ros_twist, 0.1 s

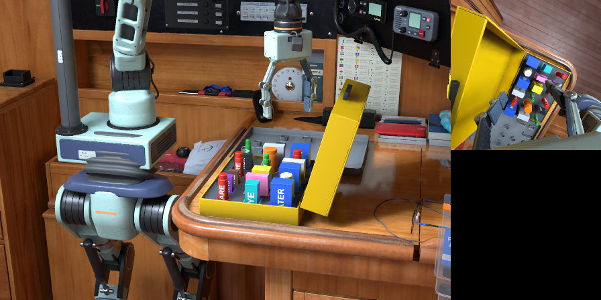R -154 -477 259, -1 -2 -100, -64 77 -1, 97. Base. Camera -1704 -760 720, 91 26 -34, 27 -96 -1

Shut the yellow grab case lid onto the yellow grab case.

twist: {linear: {x: 0.045, y: -0.016, z: 0.168}, angular: {x: -0.01, y: 0.00, z: 0.69}}
gripper: {position: 0.097}
cmd_vel: {linear: {x: 0.000, y: 0.000}, angular: {z: 0.00}}
